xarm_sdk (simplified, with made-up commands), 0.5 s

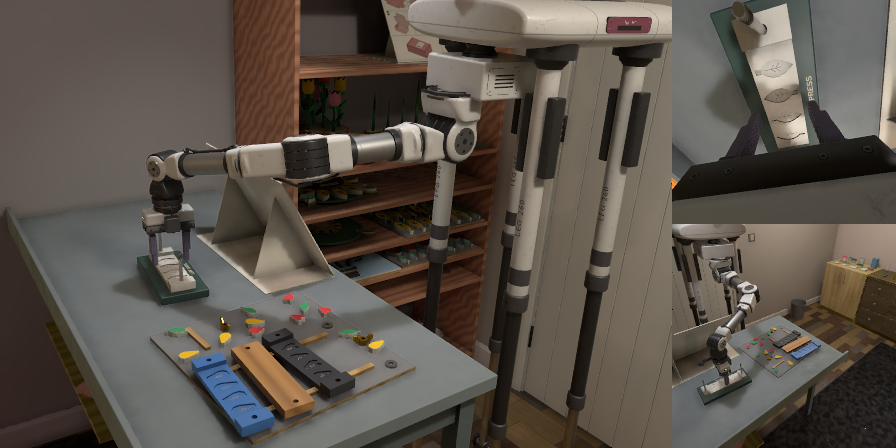R 815 -269 61, 0 0 -100, -100 -1 0, 63. Base. Camera 1135 1133 677, -45 -82 -35, -88 47 3
arm.set_servo_cartesian([814.6, -268.9, 60.8, -179.9, 0.0, -89.5])
arm.set_gripper_position(485)
base.move(0.0, 0.0, 0.0)

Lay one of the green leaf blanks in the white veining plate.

arm.set_servo_cartesian([791.7, -211.6, 149.4, -180.0, -0.1, -80.4])
base.move(-0.1, 0.2, 0.0)
